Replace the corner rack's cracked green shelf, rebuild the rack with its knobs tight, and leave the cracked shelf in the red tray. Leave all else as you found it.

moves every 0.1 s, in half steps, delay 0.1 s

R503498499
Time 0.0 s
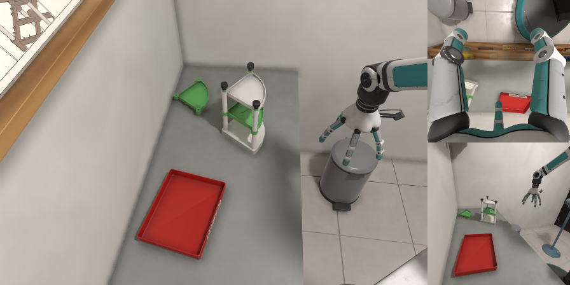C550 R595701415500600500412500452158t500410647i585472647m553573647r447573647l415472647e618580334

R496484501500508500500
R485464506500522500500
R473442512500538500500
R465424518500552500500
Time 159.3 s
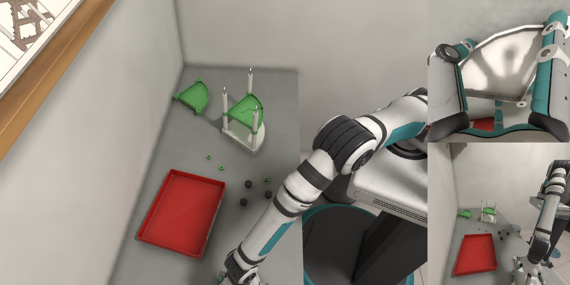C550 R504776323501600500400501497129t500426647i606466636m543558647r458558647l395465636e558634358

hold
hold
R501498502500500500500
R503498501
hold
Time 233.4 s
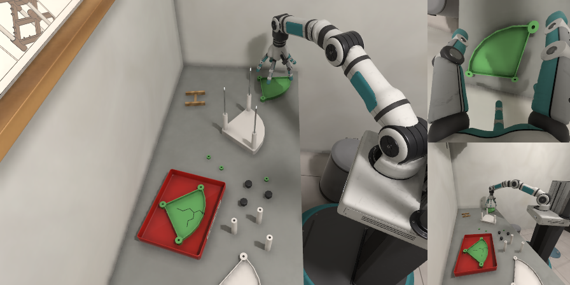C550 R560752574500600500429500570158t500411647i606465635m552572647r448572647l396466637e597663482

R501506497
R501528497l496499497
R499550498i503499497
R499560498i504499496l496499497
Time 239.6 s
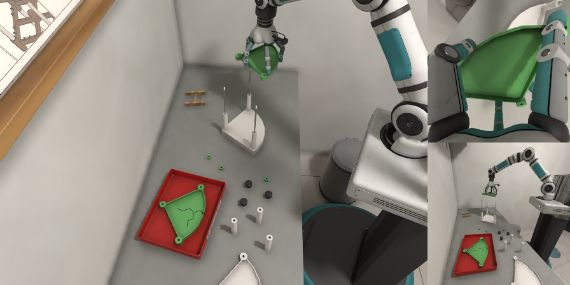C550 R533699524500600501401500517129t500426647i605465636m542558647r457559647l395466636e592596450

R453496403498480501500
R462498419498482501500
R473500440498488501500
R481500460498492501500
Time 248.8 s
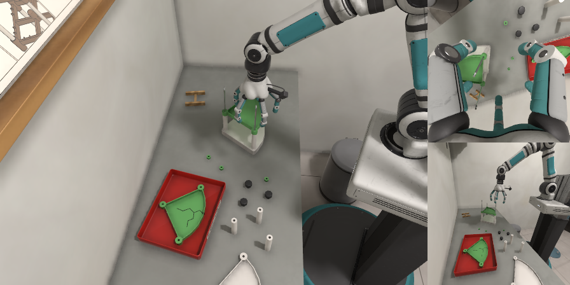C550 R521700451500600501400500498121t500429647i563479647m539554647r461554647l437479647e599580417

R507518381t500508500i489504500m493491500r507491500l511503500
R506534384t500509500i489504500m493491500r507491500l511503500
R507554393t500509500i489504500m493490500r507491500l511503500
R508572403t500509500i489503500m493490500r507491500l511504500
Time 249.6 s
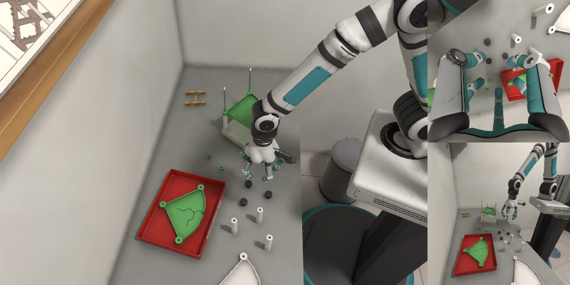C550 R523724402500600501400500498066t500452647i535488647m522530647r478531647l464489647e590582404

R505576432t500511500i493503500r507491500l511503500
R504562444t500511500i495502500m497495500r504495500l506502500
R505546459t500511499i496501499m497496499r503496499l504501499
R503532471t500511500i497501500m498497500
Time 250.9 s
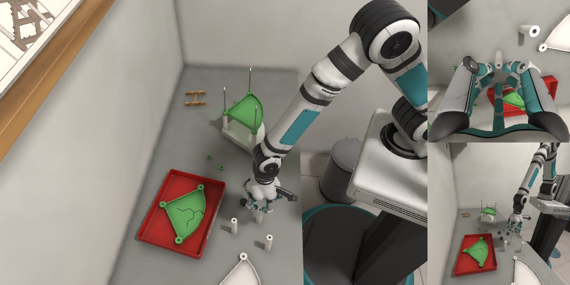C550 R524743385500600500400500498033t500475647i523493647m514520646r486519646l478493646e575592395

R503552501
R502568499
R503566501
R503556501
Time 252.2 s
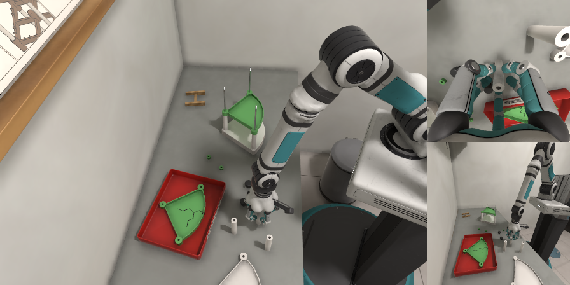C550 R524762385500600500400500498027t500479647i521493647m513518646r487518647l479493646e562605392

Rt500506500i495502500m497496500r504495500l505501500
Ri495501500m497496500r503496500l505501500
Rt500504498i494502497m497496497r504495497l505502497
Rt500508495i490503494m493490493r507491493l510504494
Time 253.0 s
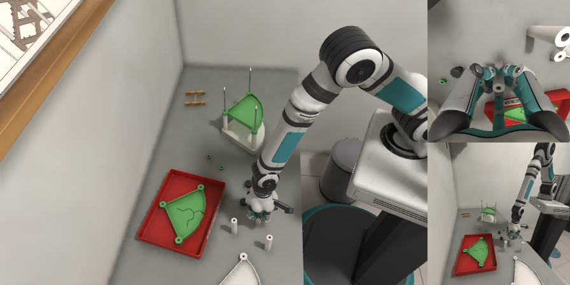C550 R524762385500600500400500498015t500485646i514495646m509513646r491513646l486495646e562605392

hold
R503496501
R503486501
R501472502
R501454511
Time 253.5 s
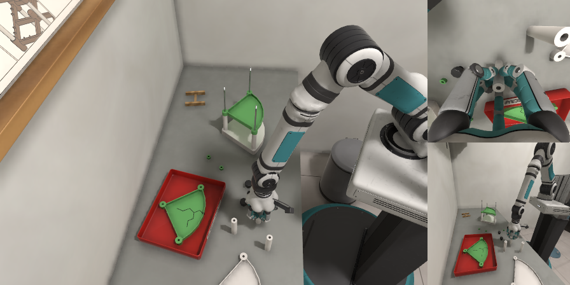C550 R524762385500600500400500498015t500485646i514495646m509513646r491513646l486495645e563604392

R503436523
R502418546t500507496i493504496r504491496
R502408569i492504495m494492495r504491495l509503495
R502408585
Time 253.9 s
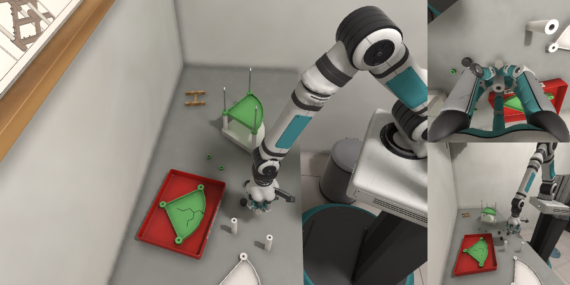C550 R524748391499600500400499498015t500485646i514495646m509513646r491513646l486495645e571595397

R500410590t500508495i491504494m494491494r506489493l510503494
R499412593t500510494i490504493m493489493r507488492l512504493
R501412592i489504493
R501412592i489504494l512505493
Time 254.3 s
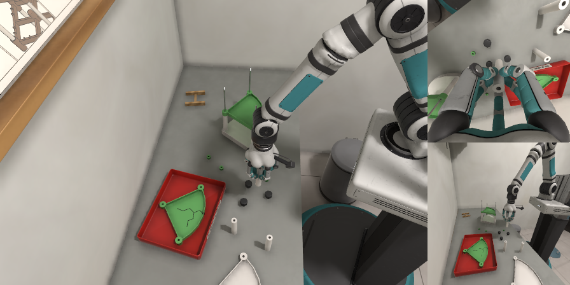C550 R524728410499600499400499498015t500485646i514496645m508513645r491513646l486495645e586584406

R499412593
R500412595
R500414595
R500414595
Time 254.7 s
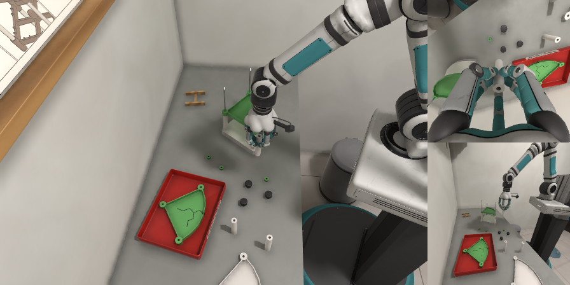C550 R524710429499600499400499498015t500485646i514496645m508513645r491513646l486495645e598579412

R498414596
R499422602
R501436608
R501454617
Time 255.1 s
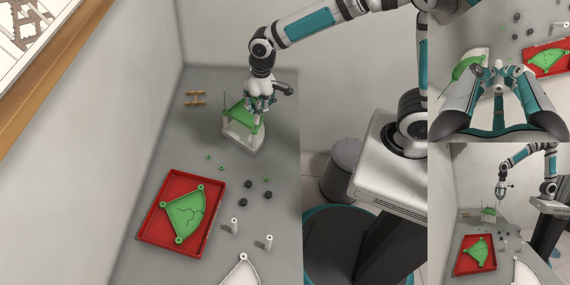C550 R524692450499600500400499498015t500485646i514496645m508513645r491513646l486495645e604577415

R501468622
R501482626
R501490626502500499500
R501496626
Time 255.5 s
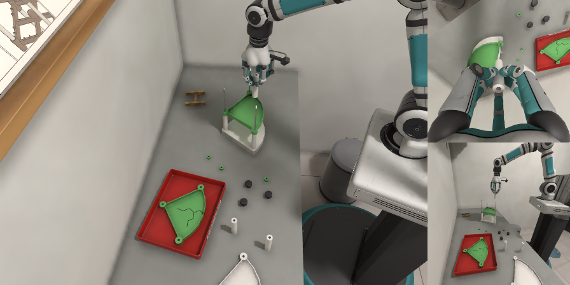C550 R524684476500600499400500497015t500485646i514496645m508513645r491513646l486495645e600580424

R501496626i490504494m494488493r507487492
R500494624
R500494620
R501496606
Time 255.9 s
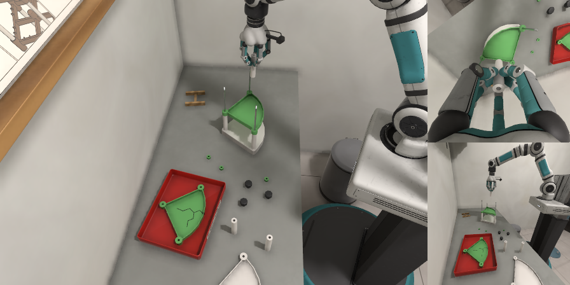C550 R524683504500600499400500497015t500485646i514496645m509513645r491513646l486495645e593588438

R503496587
R502496564
R501496545t500509496i492503496m495490495r505489494l509505495
R500498521t500507496i494502497m497492496r504491495l507505496
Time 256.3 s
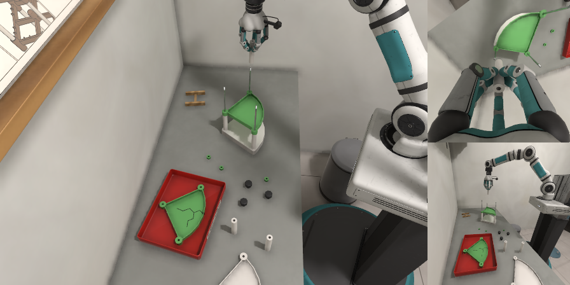C550 R524683524500600499400500497015t500485646i514496645m509513645r491513646l486495645e589597449

hold
Rm496492495l508504496
hold
R502498499
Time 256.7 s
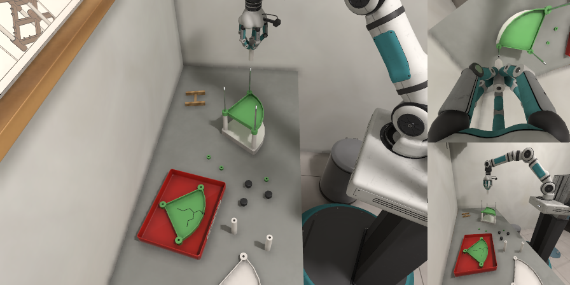C550 R524683526500600500400500497015t500485646i514495646m509513646r491513646l485496646e589598451

hold
hold
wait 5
R502518499
R502536499
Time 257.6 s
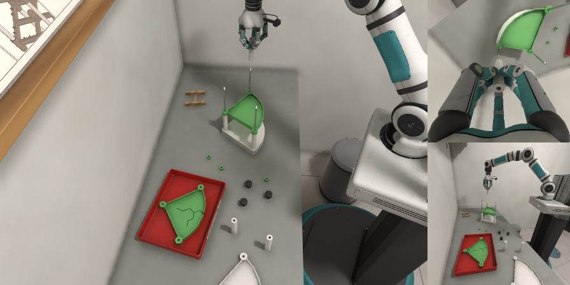C550 R524683526500600500400500497015t500485646i514495646m509513646r491513646l485496646e589598451

R504540500
R503530501
R502520499
R501514497
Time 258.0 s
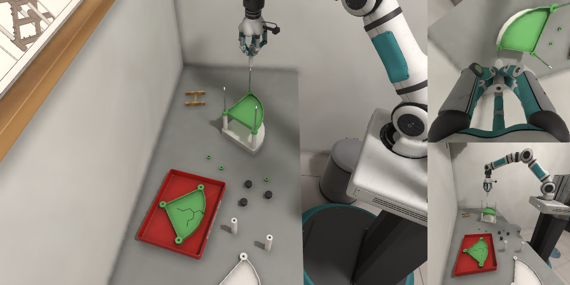C550 R524691527500600500400500497015t500485646i514495646m509513646r491513646l485496646e588600452

R504508498i495504497l509503495
R502506499
R502504499
R502500499
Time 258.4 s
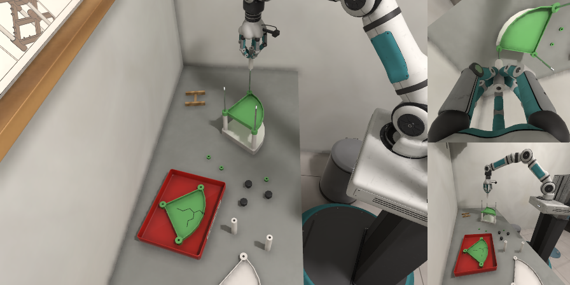C550 R524693526500600500400500498015t500485646i514496646m509513646r491513646l486495646e587600452

hold
hold
R502520499
R502544499
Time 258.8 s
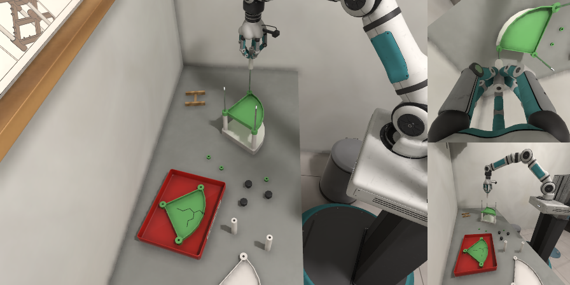C550 R524694526500600500400500497015t500485646i514496646m509513646r491513646l486495646e587600452

R502558499
R502560499i494502497l508504495
R502558499
R501558497
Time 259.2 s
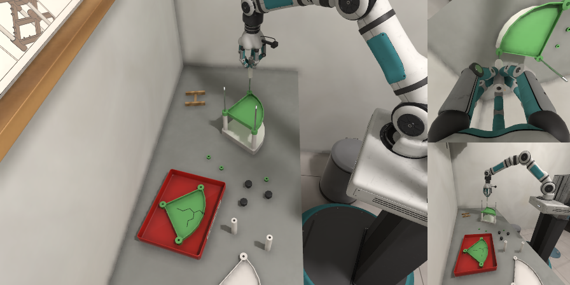C550 R524707527500600500400500497015t500485646i514496646m509513646r491513646l486495646e585604455

R501558497
R504560498
R502552499
R502542499
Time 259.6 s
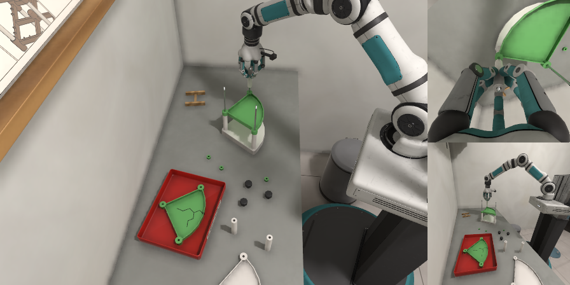C550 R524720526500600500400500498015t500485646i514496646m509513646r491513646l486495645e583608458

R502528499
R504520498
R502508499
hold
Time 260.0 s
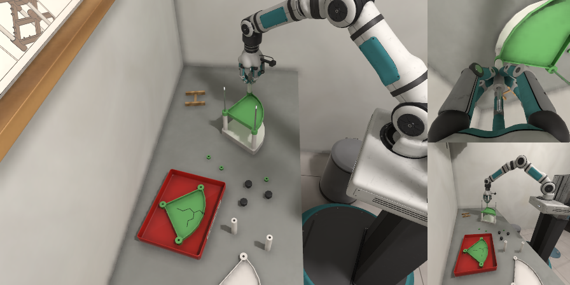C550 R524726526500600500400500498015t500485646i514496646m509513646r491513646l486495645e581612459

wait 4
R501498497
hold
hold
hold
Rt500504498i497501498m498496498r502495497l504502498
Rt500501500i499500500m500499500r500499500l501500500
Rt500499500i501500500m500501500r500501500l499500500
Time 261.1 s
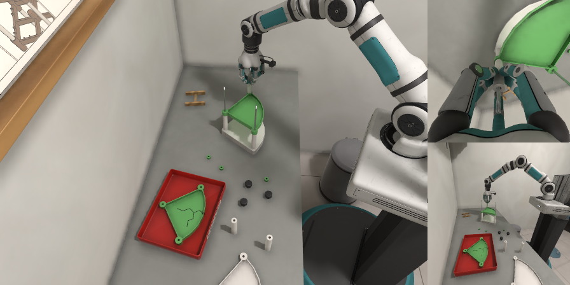C550 R524726526500600500400500498016t500485646i515495646m509513646r491513646l486495646e581612459

Rm500501500r500501500
Rt500499499i501500499m501501499r499501499l499500499
R502492499t500499500i501500500
R502470499t500495500i505498500m503504500r497504500l495498500
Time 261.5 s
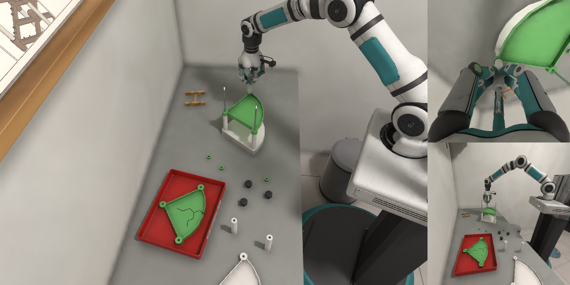C550 R524726526500600500400500498019t500483646i516495646m510514646r490514646l484495646e581612459

R502448499t500494501i506498501m504505501r496505501l494498501
R502436499i506498501l494498501
R502436499t500497501
R500436500t500498500
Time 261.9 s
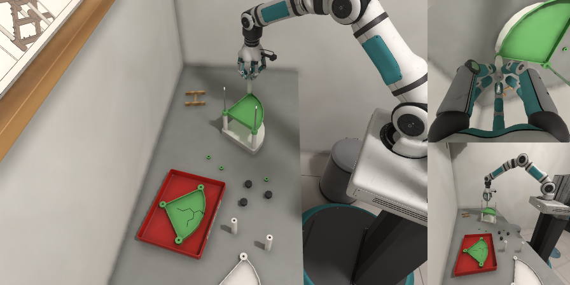C550 R524717526500600500400500498030t500477647i521493646m513519646r487519646l479493646e583608457

R501438497
R500440479
R496446454
R488462418
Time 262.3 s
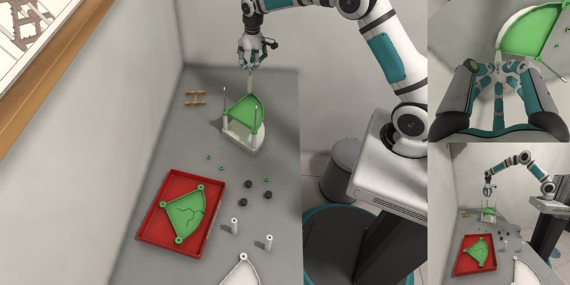C550 R523704525500600500400500498033t500476647i523493647m514520647r486520647l477493646e586602453

R485480386
R484494371
R483500369
R484502371
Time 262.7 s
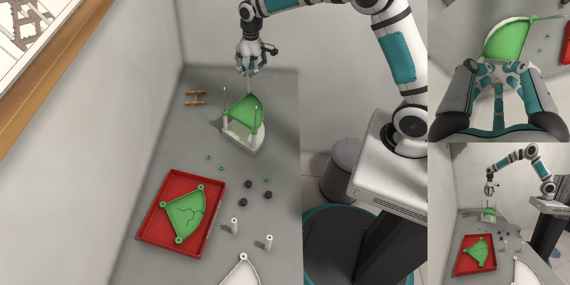C550 R520699506500600501400500498033t500475647i523493647m514520647r486520647l477493646e588592441

R484502371
R484504371
R484506371
R485514372
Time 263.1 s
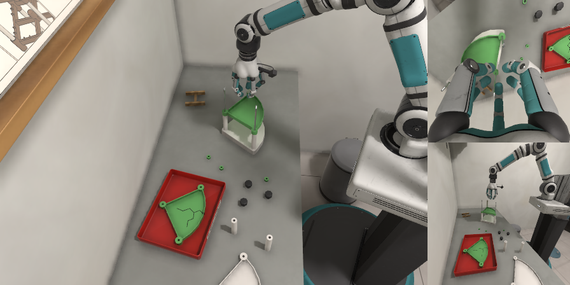C550 R515700474500600501400500498033t500475647i523493647m514520647r486520647l477493646e590586428

R486524374
R485538377
R485546381
R487554385
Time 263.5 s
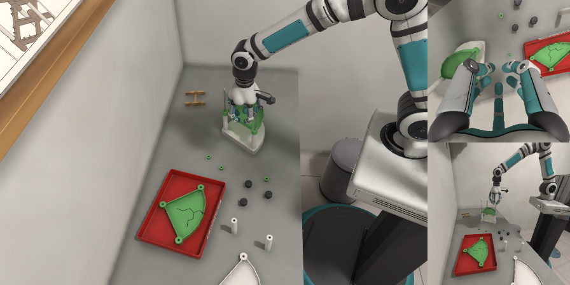C550 R512704450500600501400500498033t500475647i523493647m514520647r486520647l477493646e589584418

R487558385
R487560385
R488560387
R488558387
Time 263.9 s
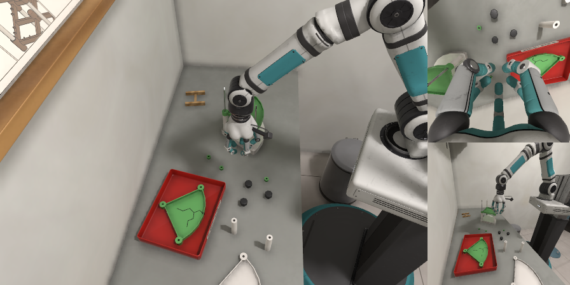C550 R507718421500600501400500498033t500475647i523493647m514520647r486520647l477493646e582587410

R486558388
R486558388
R485558390
R489550402
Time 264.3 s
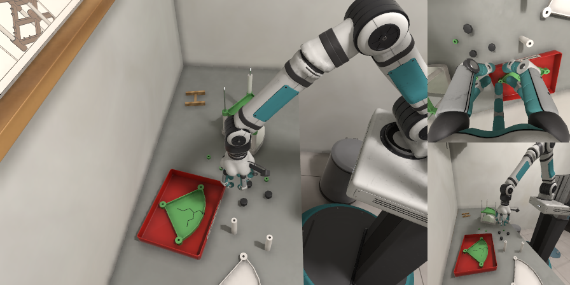C550 R504731397500600501400501498033t500475647i523493647m514520647r486520647l477493646e572593400

R491542419
R493530440
R495520460
R498508479
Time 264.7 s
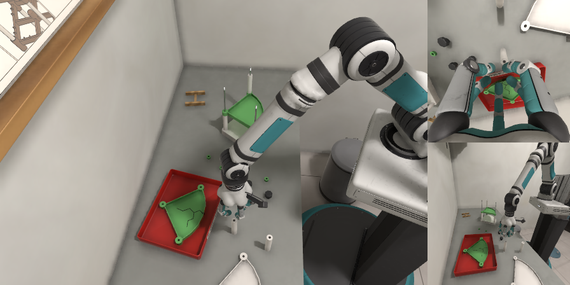C550 R501741378501600501400501498033t500475647i523493647m514520647r486520647l477493646e566601391

R502502495
hold
hold
hold
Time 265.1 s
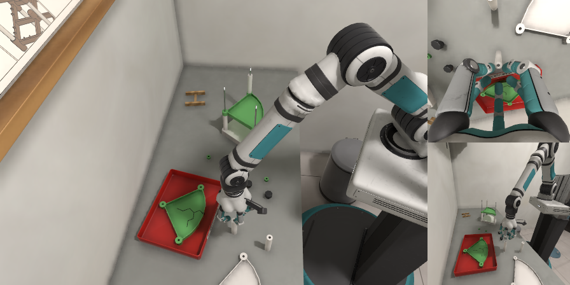C550 R501743376500600500400500498033t500475647i523493647m514520647r486520647l477493646e565602390

hold
hold
R504498503
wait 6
R503524501
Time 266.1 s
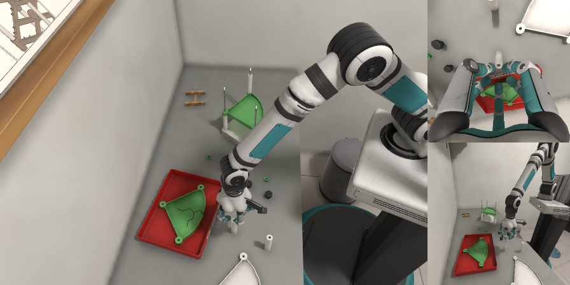C550 R501743376500600500400500498033t500475647i523493647m514520647r486520647l477493646e565602390

R503552501
R503566501
R502566499
R503556501
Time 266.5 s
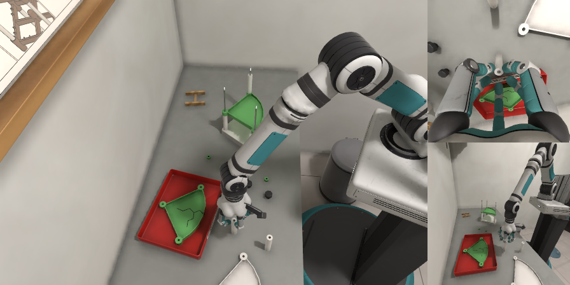C550 R501752376500600500400500498033t500475647i523493647m514520647r486520647l477493646e560608389

R503542501
R503520501
hold
R503498501
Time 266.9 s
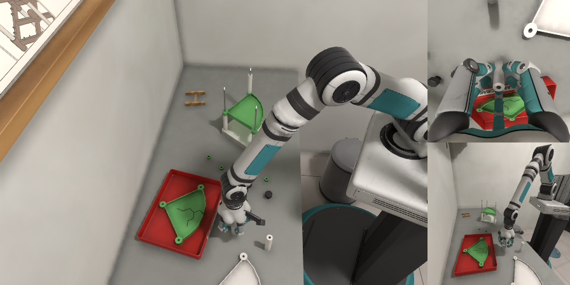C550 R501762376500600500400500498033t500475647i523493647m514520647r486520647l477493646e556614388

hold
Rt500502500i498501500m499498500r501498500l501500500
Rt500505500i495502500m497496500r503496500l504501500
Rt500508500i491503500m495493500r505493500l508503500
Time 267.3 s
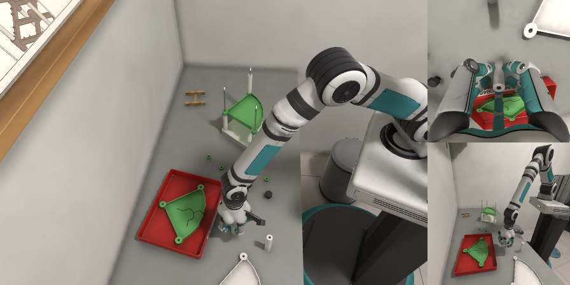C550 R501762376500600500400500498031t500477647i522493647m514519647r486519647l478493646e556614388

Rt500505500i494502500m497496500r503496500l509503500
Rt500505500i494502500m497495500r503495500l505502500
Rt500502499i498500499m499499499r501498499l501500499
Rt500504498i493502496m496494496r504494496l505502496
